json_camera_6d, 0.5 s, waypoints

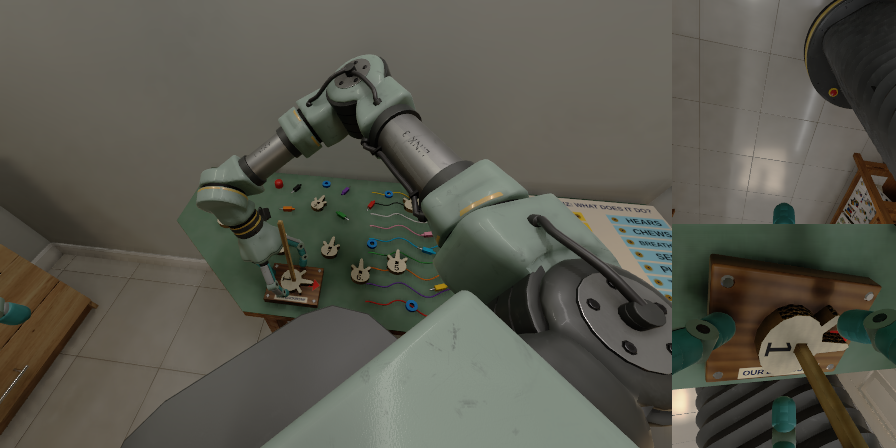R -115 115 618, 34 71 62, 85 5 -52, 73, tips 0 -43 146, 39 23 147, -40 23 147. L -381 122 233, 0 64 77, 83 -43 36, 142, tips 0 82 147, 71 -41 147, -71 -41 147. Base. Head -34 50. Camera 598, 0 -64 -77
{"right": {"position": [-0.115, 0.115, 0.618], "rotation": [0.400, -0.702, 0.590, 0.853, 0.050, -0.520], "gripper": 0.073, "thumb": [0.000, -0.043, 0.146], "index": [0.039, 0.023, 0.147], "middle": [-0.040, 0.023, 0.147]}, "left": {"position": [-0.381, 0.122, 0.233], "rotation": [-0.564, -0.637, 0.525, 0.826, -0.434, 0.361], "gripper": 0.142, "thumb": [0.000, 0.082, 0.147], "index": [0.071, -0.041, 0.147], "middle": [-0.071, -0.041, 0.147]}, "base": [0.000, 0.000, 0.000], "head": [-0.599, 0.877]}

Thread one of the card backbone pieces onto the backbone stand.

{"right": {"position": [-0.125, 0.074, 0.600], "rotation": [0.480, -0.691, 0.541, 0.815, 0.125, -0.565], "gripper": 0.079, "thumb": [0.000, -0.048, 0.147], "index": [0.040, 0.023, 0.147], "middle": [-0.039, 0.023, 0.147]}, "left": {"position": [-0.381, 0.122, 0.233], "rotation": [-0.564, -0.636, 0.527, 0.825, -0.432, 0.363], "gripper": 0.142, "thumb": [0.000, 0.082, 0.147], "index": [0.071, -0.041, 0.147], "middle": [-0.071, -0.041, 0.147]}, "base": [0.000, 0.000, 0.000], "head": [-0.599, 0.877]}
